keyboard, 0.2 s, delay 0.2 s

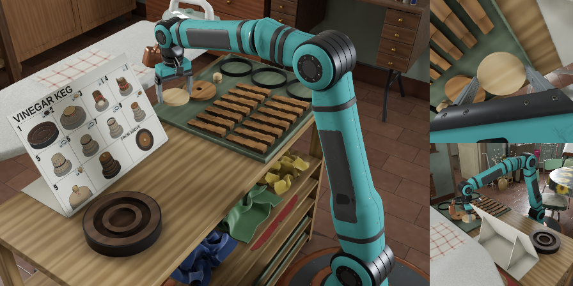R -134 866 1424, 0 100 0, -85 0 -52, 96. Camera 938, 0 60 80, 100 0 0

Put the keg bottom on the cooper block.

> a4 r40 s25 x11
